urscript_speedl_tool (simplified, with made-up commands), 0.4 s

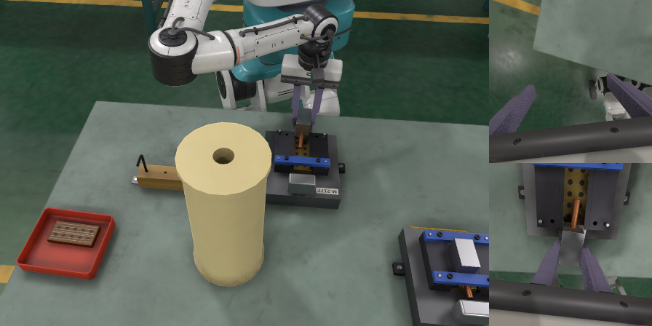R 149 707 749, 0 100 1, -98 0 18, 34. L 606 496 810, 0 100 0, -94 0 -34, 128. Base. Camera 790, 0 76 65, 100 0 0

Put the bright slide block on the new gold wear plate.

right: speedl(in_tool([0.010, 0.003, 0.001, 0.00, -0.01, -0.14]), a=5)
right: rq_move(255)
left: speedl(in_tool([0.000, 0.000, 0.000, 0.00, 0.00, 0.00]), a=5)
left: rq_move(0)
set_base([0.000, 0.000, 0.000])
